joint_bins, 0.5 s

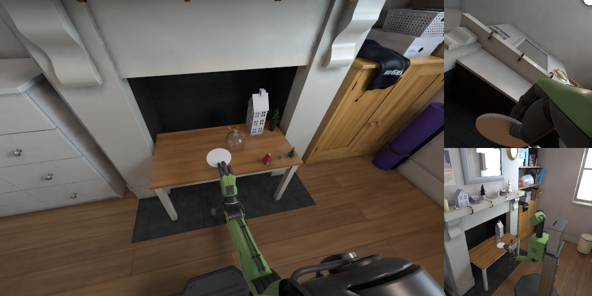R joints 2 -5 70 55 -5, 569 -128 121, 100 -5 0, 0 0 100, 3, tips 15 35 124, 25 53 126, 6 55 125, -10 41 59. Torso joints 396. Base. Head -14 45. Camera 129 -20 684, 69 -17 -70, -25 -97 0

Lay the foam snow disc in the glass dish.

128 128 128 128 128 0 128 128 128 128 128 128 128 128 128 128 128 128 165 128 128 128 128 128
